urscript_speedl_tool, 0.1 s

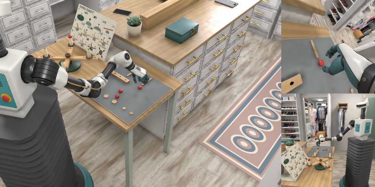R 21 1216 1405, 0 100 0, 100 0 -2, 39, tips 15 20 125, 23 74 126, 6 74 125, -10 41 66, -21 40 60. Base. Camera 2088, 1 69 73, 100 -2 0

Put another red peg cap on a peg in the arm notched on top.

speedl(in_tool([-0.002, -0.001, 0.118, 0.00, 0.00, 0.00]), a=5)
rq_move(153)
set_thumb([0.000, 0.000, 0.000])
set_index([0.000, 0.000, 0.000])
set_middle([0.000, 0.000, 0.000])
set_ring([0.000, 0.000, 0.000])
set_little([0.000, 0.000, 0.000])
set_base([0.000, 0.000, 0.00])
